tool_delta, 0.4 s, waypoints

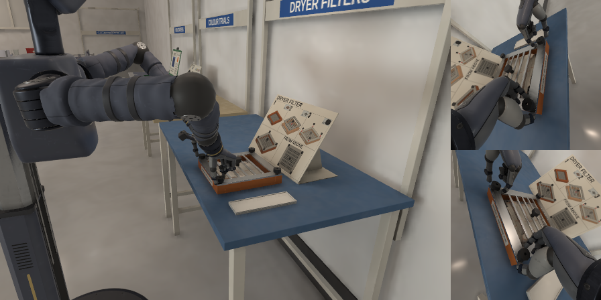R -19 469 953, 1 100 0, 50 0 87, 23, tips 14 21 124, 15 73 126, 7 44 74, -10 40 66, -21 39 59. L -97 469 1170, 1 100 0, -83 0 56, 22, tips 15 -21 124, 15 -73 125, 6 -43 74, -10 -40 66, -21 -39 59. Base. Camera 1388, 0 36 93, 100 0 0

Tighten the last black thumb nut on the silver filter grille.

R500500500500500444499t500500500i500500500m500500500r500500500l499500499 L501500499500501445499t500500500i500501500m500500500r499500500l500500500
